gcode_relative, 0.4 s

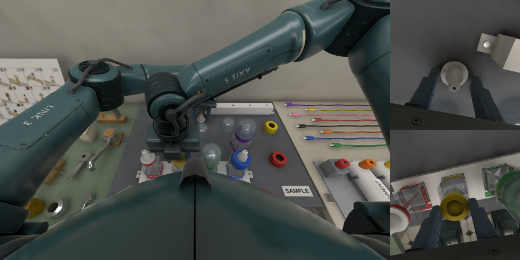R 280 45 132, 0 0 -100, 1 -100 0, 39. L 538 -29 26, 0 0 -100, 0 -100 0, 45. Base. Head 0 52. Camera 105 0 481, 62 0 -79, 0 -100 0

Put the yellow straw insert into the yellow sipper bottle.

T1 G91 G1 X0.9 Y0.1 Z-0.1 A0.0 B0.0 C0.0 S52.3
T2 G91 G1 X-0.2 Y0.8 Z0.1 A0.0 B0.0 C0.0 S16.4
